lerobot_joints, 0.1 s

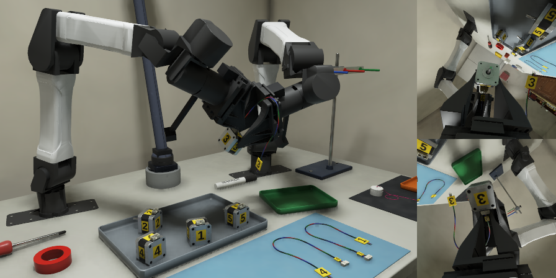R joints 39 9 91 34 39 -11, 309 61 220, -13 89 -44, -92 6 40, 16. L joints 17 1 107 56 20 -49, 294 70 185, -20 -93 -32, 92 -6 -40, 42. Camera 939 -328 366, -87 44 -23, 45 89 -1
{"right_j1.pos": 38.6, "right_j2.pos": 9.4, "right_j3.pos": 90.7, "right_j4.pos": 34.0, "right_j5.pos": 39.0, "right_j6.pos": -10.9, "right_grip.pos": 22, "left_j1.pos": 17.4, "left_j2.pos": 1.1, "left_j3.pos": 107.1, "left_j4.pos": 56.2, "left_j5.pos": 19.5, "left_j6.pos": -48.8, "left_grip.pos": 56}

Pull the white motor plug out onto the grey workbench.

{"right_j1.pos": 38.6, "right_j2.pos": 9.5, "right_j3.pos": 90.7, "right_j4.pos": 34.0, "right_j5.pos": 39.0, "right_j6.pos": -10.9, "right_grip.pos": 15, "left_j1.pos": 17.4, "left_j2.pos": 1.1, "left_j3.pos": 107.1, "left_j4.pos": 56.2, "left_j5.pos": 19.5, "left_j6.pos": -48.8, "left_grip.pos": 42}
